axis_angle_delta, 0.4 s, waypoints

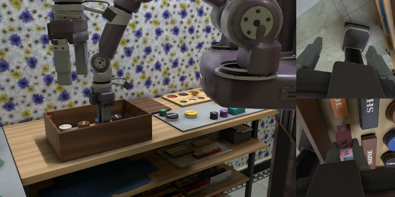R 480 -112 88, 1 0 -100, 63 -78 1, 29. L 441 216 338, 0 0 -100, 0 -100 0, 94. Camera 177 853 484, 14 -95 -29, -99 -14 -1

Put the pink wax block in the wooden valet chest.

right position: 0.0 0.1 -2.8; rotation: -0.66 0.31 -0.68 0.7; gripper: 1.5
left position: 0.0 0.0 0.0; rotation: 0.39 0.37 0.85 0.1
